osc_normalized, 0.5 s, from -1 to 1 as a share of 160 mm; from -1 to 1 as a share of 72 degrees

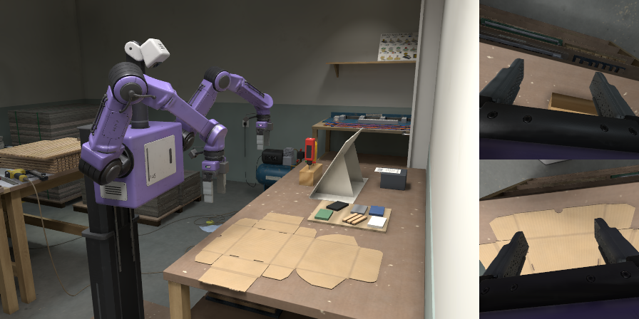R 355 -24 153, 0 0 -100, 0 100 0, 94. L 316 647 190, 0 0 -100, 0 100 0, 94. Base. Camera 887 -1178 574, -35 91 -23, 94 35 -1

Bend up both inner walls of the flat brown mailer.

[0.020, 0.012, -0.010, 0.000, 0.001, 0.000, -1.00, 0.005, 0.005, -0.009, 0.000, 0.002, 0.000, -1.00, -0.012, 0.001, -0.059]
